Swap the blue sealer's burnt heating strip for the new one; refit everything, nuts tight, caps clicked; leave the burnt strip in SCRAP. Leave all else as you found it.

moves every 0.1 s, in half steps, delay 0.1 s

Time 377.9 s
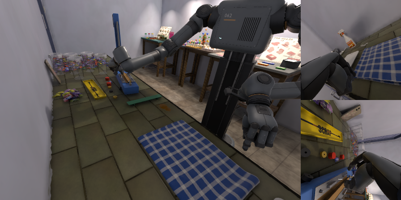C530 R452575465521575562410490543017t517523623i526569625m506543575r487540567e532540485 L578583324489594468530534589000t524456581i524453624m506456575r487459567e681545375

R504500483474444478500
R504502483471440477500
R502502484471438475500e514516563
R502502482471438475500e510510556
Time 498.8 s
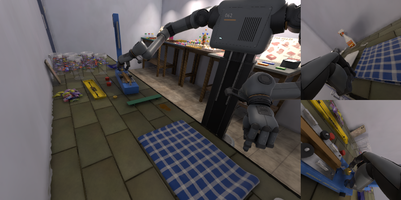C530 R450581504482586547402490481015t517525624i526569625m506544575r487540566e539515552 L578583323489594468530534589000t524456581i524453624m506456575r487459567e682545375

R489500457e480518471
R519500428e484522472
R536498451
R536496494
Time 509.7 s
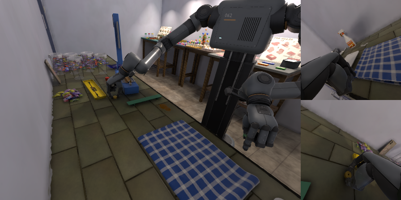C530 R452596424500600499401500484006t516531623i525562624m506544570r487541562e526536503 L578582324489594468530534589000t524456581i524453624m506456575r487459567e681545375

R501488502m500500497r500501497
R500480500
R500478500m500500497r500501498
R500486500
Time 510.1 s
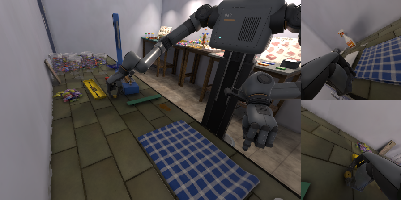C530 R452595424500600499401500484006t516531623i525562625m506544567r487541558e526535504 L578582324489594468530534589000t524456581i524453624m506456575r487459567e681545375

Rt503511497m500501498r500501498
hold
hold
R500498500
hold
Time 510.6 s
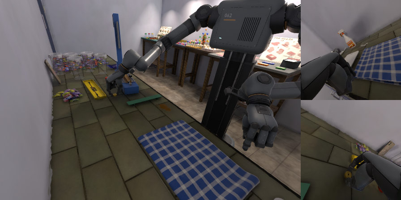C530 R452593424500600499401500484007t516531623i525562625m506545564r486543556e526535504 L578582324489594468530534589000t524456581i524453624m506456575r487459567e681545375

hold
hold
R501486502
R504472505
R518456519
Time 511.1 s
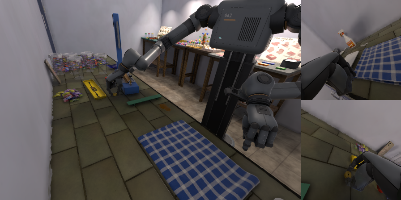C530 R452591424500600499401500484007t516531623i525562625m506545564r486543556e525535505 L578582324489594468530534589000t524456581i524453624m506456575r487459567e681545375

R535450533e500484558
R550444551e504478580
R561442562497500499500
R561446562
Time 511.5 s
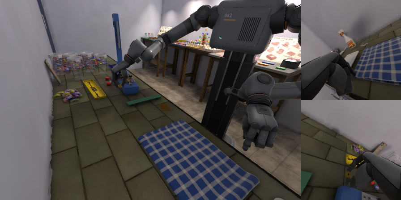C530 R462578434500600498401499484007t516531623i525562625m506545564r486543556e526530521 L578582324489594468530534589000t524456581i524453624m506456575r487459567e681545375

R554454554
R542472541499500498500
R529492529
R515512516
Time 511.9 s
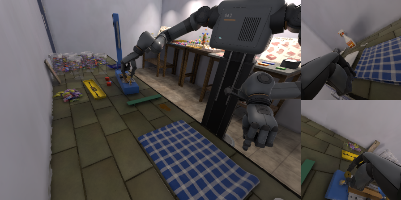C530 R471572442500600497401499484007t516531623i525562625m506545564r486543556e529527532 L578582324489594468530534589000t524456581i524453624m506456575r487459567e681545375

R505522507
R503518501
hold
hold
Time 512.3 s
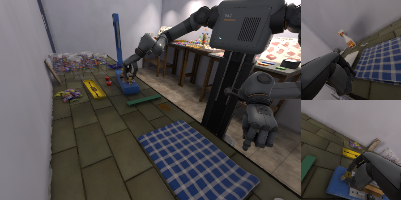C530 R472575444500600497401500484007t516531623i525562625m506545564r486543556e531528534 L578582324489594468530534589000t524456581i524453624m506456575r487459567e681545375

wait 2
R500504500
R500510500498500501500
R500512500
R500510500498500501500
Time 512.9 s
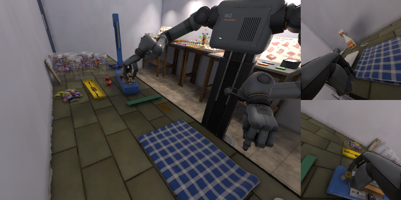C530 R472577444500600497401500484007t516531623i525562625m506545564r486543556e532529534 L578582324489594468530534589000t524456581i524453624m506456575r487459567e681545375

hold
Rt504511497m500500499
hold
hold
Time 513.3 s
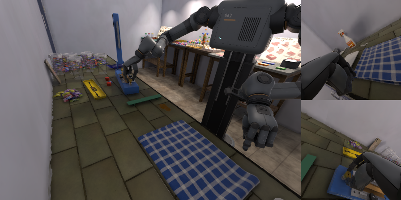C530 R472578444500600496401499484007t516531623i525562625m506545564r486543556e532529534 L578582324489594468530534589000t524456581i524453624m506456575r487459567e681545375

hold
R500506500
R500512500
R502512499
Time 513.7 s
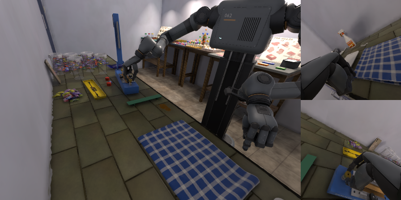C530 R472578444500600496401499484007t518530623i525562625m506545563r486543556e532529534 L578582324489594468530534589000t524456581i524453624m506456575r487459567e681545375

R502510499t502509498i499491498
R500508500t501503499i500497499
Rt500499500i500501500
Rt500498500
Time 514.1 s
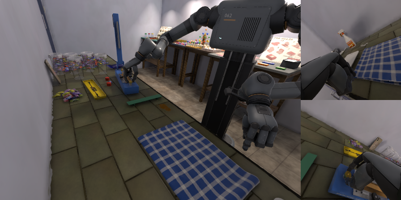C530 R472580444500600496401499484008t517530623i525564625m506545563r486543556e532530534 L578582324489594468530534589000t524456581i524453624m506456575r487459567e681545375

Rt500498500i500502500
Rt500498500i500502500
Rt500498500
Rt500498500i500502500m500499503r500499503
Rm500499507r500498506
Rt500498501m500499509r500498508
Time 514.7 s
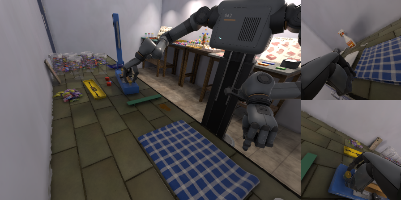C530 R472580444500600496401499484013t517526623i525567625m506544566r487541559e532530534 L578582324489594468530534589000t524456581i524453624m506456575r487459567e681545375

Ri500501500r500499506
R503500497m500500505r500500504
R517502483504500500500r500500503
R527504476508500499500e491506478
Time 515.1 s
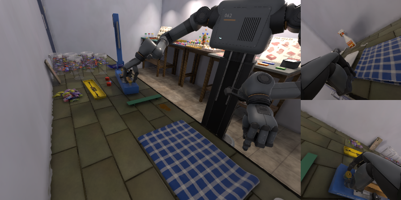C530 R473581442500600497401499484015t517525624i525568625m506543574r487540566e532531532 L578582324489594468530534589000t524456581i524453624m506456575r487459567e681545375

R507504512e499490507
R479502556e507474540
R464500549
R464500508
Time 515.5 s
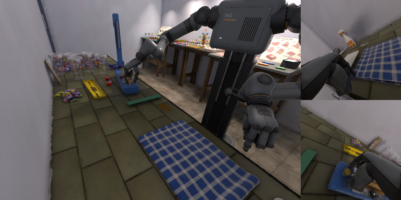C530 R471581448500600500401500483015t517525624i525569625m506544574r487540567e532528536 L578582324489594468530534589000t524456581i524453624m506456575r487459567e681545375

R489500455
R520502427
R538498450
R537498496
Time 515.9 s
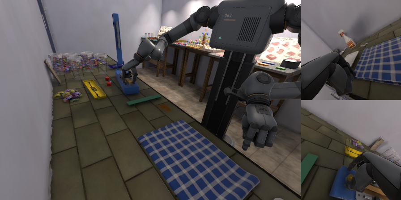C530 R473581438501600500401501484016t516524624i525568625m506544574r487540567e530532528 L578583323489594468530534589000t524456581i524453624m506456575r487459567e681545375

R510500548
R480500573e511468556
R461500548
R465500503
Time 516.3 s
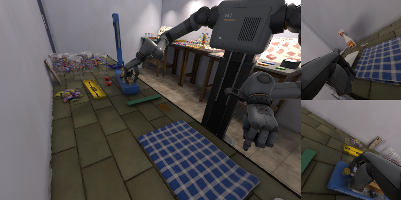C530 R472581448500600500401500484016t517524624i526569625m506544574r487540567e532529535 L578582324489594468530534589000t524456581i524453624m506456575r487459567e681545375

R490500454
R519500430
R537498453
R536498494
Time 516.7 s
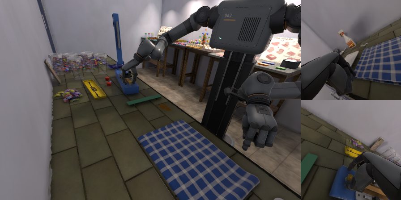C530 R472581439501600500401501483017t516523624i525568625m506544574r487540567e530531529 L578582324489594468531534589000t524456581i524453624m506456575r487459567e681545375

R511500545
R481500570e513468555
R464502549
R464502506
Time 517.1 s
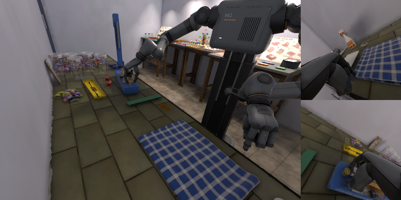C530 R471581448500600500401500483015t517524624i525569625m506544574r487540567e532527536 L578582324489594468530534589000t524456581i524453624m506456575r487459567e681545375

R489500455
R520500427
R538498450
R536498494
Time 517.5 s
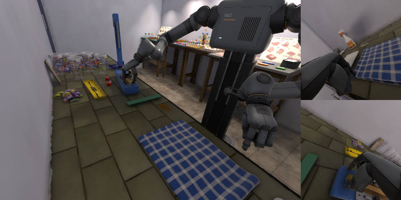C530 R473581438500600500401500484016t516524624i525568625m506544574r487540567e530531528 L578583323489594468530534589000t524456581i524453624m506456575r487459567e681545375

R510500548
R480500573e511468556
R463500547
R465500503
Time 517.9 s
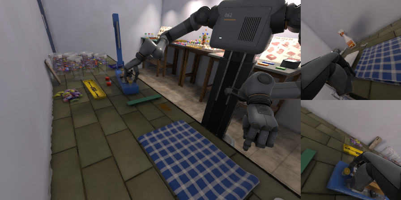C530 R471581448500600500401500483015t517524624i525569625m506544574r487540567e532527536 L578582324489594468530534589000t524456581i524453624m506456575r487459567e681545375

R490500454
R520500427
R538498450
R539498489
